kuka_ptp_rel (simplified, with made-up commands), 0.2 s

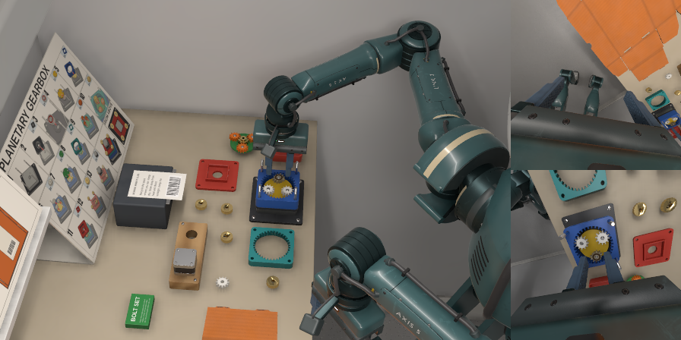R joints 77 123 -83 117 -86 83 -57, 198 -549 88, 0 0 -100, 79 -62 0, 30. L joints 113 1 -88 79 112 -96 79, 410 -74 246, 0 0 -100, 0 -100 0, 110. Torso joints 318. Base. Camera 877 372 1268, -39 -58 -72, -84 54 2

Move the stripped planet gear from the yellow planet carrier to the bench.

R: PTP_REL {A1 -0.35, A2 -0.29, A3 -0.79, A4 0.09, A5 -0.47, A6 -0.80, A7 -0.65}
L: PTP_REL {A1 -0.02, A2 -0.08, A3 -0.02, A4 -0.12, A5 -0.01, A6 -0.02, A7 -0.05}
